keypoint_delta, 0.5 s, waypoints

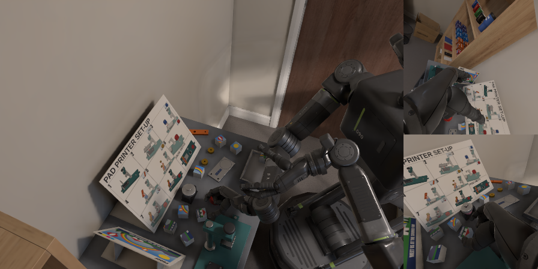R -5 1028 512, -74 65 -17, -22 0 97, 29, tips 15 16 124, 15 77 125, 6 43 74, -10 40 66, -21 39 59. L 115 705 461, -83 23 51, 43 -32 84, 96, tips 15 12 123, 21 -106 124, 4 -106 125, -13 -107 122, -28 -104 102. Base. Camera 1903, -2 77 63, 100 3 0

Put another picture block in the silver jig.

R489524496499499498499499507t500497500i500502500m500500500r500500500l501500499 L500500500 B500500500
